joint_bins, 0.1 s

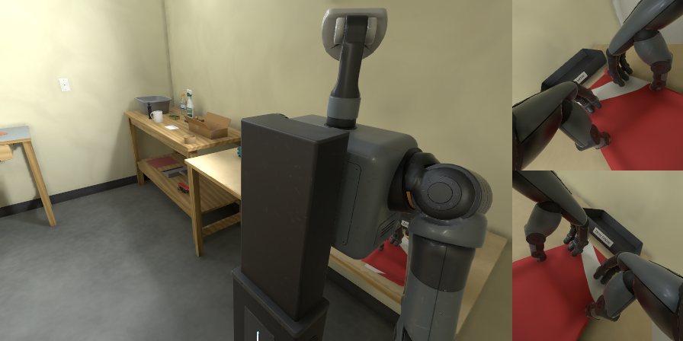R joints -20 13 -23 127 5 -65 9, 426 -147 825, 1 10 -99, 97 25 3, 49, tips 17 14 123, 27 79 124, 6 80 124, -16 80 121. L joints 34 38 -80 117 0 -68 82, 429 -36 826, 2 -10 -100, -96 27 -5, 50, tips 17 -14 124, 27 -80 124, 6 -80 125, -16 -80 121. Torso joints 691. Base. Camera -461 -309 1448, 61 69 -40, 76 -65 2

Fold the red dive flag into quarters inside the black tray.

128 128 128 127 128 129 128 130 128 128 128 128 128 128 128 128 128 128 128 128 127 128 128 126 127 129 128 133 128 128 128 128 128 128 128 128 128 128 128 128 128 128 128 128
